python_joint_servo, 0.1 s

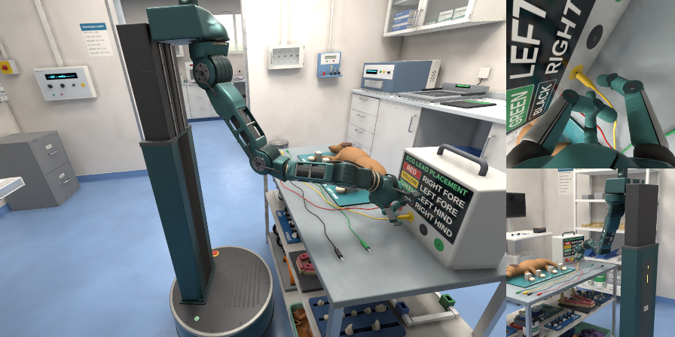R joints 28 28 68 -126 39 -56, 667 -202 52, 55 4 -83, -83 -5 -56, 29, tips 0 29 107, 17 10 153, -17 10 152. Torso joints 622. Base. Camera 266 -830 518, -8 91 -42, 100 6 -5
arm.servo_j([0.491, 0.487, 1.193, -2.200, 0.675, -0.986])
arm.gripper.move(0.029)
arm.move_thumb(0.000, 0.029, 0.107)
arm.move_index(0.017, 0.010, 0.153)
arm.move_middle(-0.017, 0.010, 0.152)
torso.move(0.622)
base.move(0.000, 0.000, 0.000)

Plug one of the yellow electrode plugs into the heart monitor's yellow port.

arm.servo_j([0.492, 0.487, 1.195, -2.199, 0.675, -0.984])
arm.move_index(0.017, 0.010, 0.152)
